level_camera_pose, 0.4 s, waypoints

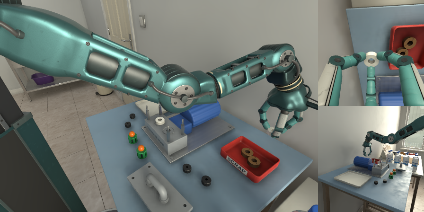R 348 359 401, 0 100 0, -100 0 4, 28, tips 0 -21 152, 20 11 152, -20 12 152. Base. Camera 435, -3 52 85, 100 6 0
R587590350500600500400500504028t500500500i500500500m500500500 B500500500

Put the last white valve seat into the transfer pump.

R584563351500600500400500503013t500509496i491494496m511494495
